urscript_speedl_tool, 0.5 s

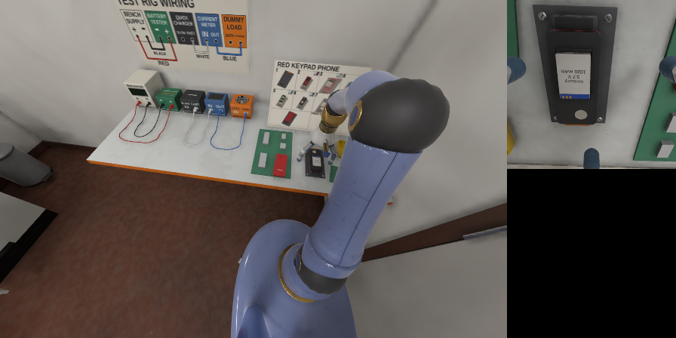R 259 552 462, 1 100 6, -79 -3 61, 128, tips 0 -71 147, 63 37 147, -62 36 147. Base. Camera 618, 0 82 57, 100 0 0

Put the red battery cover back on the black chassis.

speedl(in_tool([0.105, 0.161, 0.004, -0.03, -0.01, 0.14]), a=5)
rq_move(89)
set_thumb([0.000, 0.019, 0.000])
set_index([-0.032, -0.019, 0.000])
set_middle([0.031, -0.019, 0.000])
set_base([0.000, 0.000, 0.000])
